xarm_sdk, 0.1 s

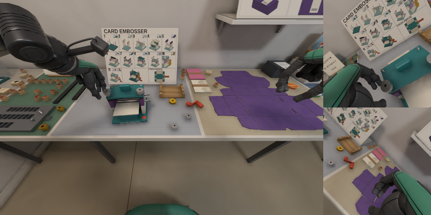R 421 -338 214, 0 0 -100, 98 21 0, 24, tips 15 27 125, 23 66 126, 6 67 126, -10 41 66, -21 39 59. L 506 222 148, 0 0 -100, -99 -17 0, 28, tips 15 -25 124, 24 -68 125, 6 -68 125, -10 -41 64, -22 -39 57. Base. Head 0 32. Camera 198 0 388, 69 0 -72, 0 -100 0
right.set_servo_cartesian([420.9, -338.2, 214.3, -179.9, 0.2, 101.9])
right.set_gripper_position(213)
right.move_thumb(14.8, 27.2, 124.8)
right.move_index(23.5, 66.0, 125.6)
right.move_middle(6.2, 66.5, 125.8)
right.move_ring(-9.9, 40.7, 66.2)
right.move_little(-20.9, 39.0, 59.2)
left.set_servo_cartesian([506.4, 222.0, 148.1, 179.9, 0.1, -80.2])
left.set_gripper_position(248)
left.move_thumb(15.1, -25.1, 124.5)
left.move_index(24.2, -67.8, 125.5)
left.move_middle(6.3, -68.3, 125.2)
left.move_ring(-9.8, -40.7, 63.8)
left.move_little(-21.7, -39.0, 57.1)
base.move(0.0, 0.0, 0.0)
head.move(-0.1, 31.7)

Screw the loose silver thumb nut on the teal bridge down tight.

right.set_servo_cartesian([421.0, -338.8, 214.0, -179.8, 0.2, 101.9])
right.set_gripper_position(217)
right.move_thumb(14.7, 27.3, 124.8)
right.move_ring(-10.0, 40.7, 66.4)
right.move_little(-21.3, 38.9, 58.6)
left.set_servo_cartesian([501.4, 214.0, 147.7, 179.4, 0.2, -80.2])
left.move_thumb(14.9, -24.8, 124.5)
left.move_index(24.2, -67.9, 125.5)
left.move_middle(6.3, -67.7, 125.1)
left.move_ring(-9.8, -40.5, 65.4)
left.move_little(-20.8, -39.1, 58.6)
base.move(0.0, 0.1, 0.0)
head.move(0.0, 31.7)
